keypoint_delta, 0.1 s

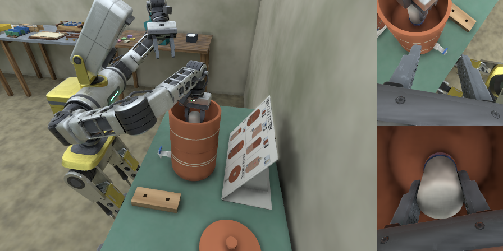R 29 512 709, 0 100 0, -95 0 30, 47. L -87 301 854, 15 78 -60, -97 0 -25, 50. Base. Camera 1585, 1 60 80, 100 -1 0

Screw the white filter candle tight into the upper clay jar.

R499501500478500479518499525 L500500500 B500500500
